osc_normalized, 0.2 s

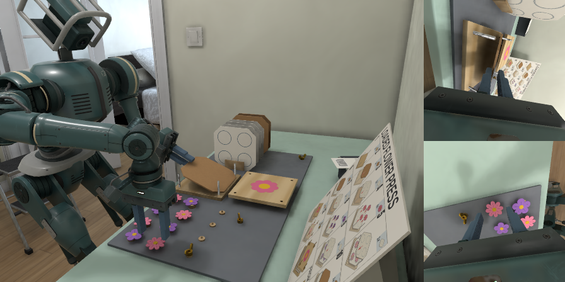R 574 -332 815, 0 2 -100, -100 0 0, 52. L 489 -12 839, 91 -1 -42, 42 0 91, 14. Base. Camera 959 -818 1232, -41 85 -33, 91 42 -4

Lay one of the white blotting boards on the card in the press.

[0.000, 0.000, 0.000, 0.000, 0.000, 0.000, 0.06, -0.032, -0.001, -0.103, 0.000, 0.000, 0.000, 0.75, 0.000, 0.000, 0.000]
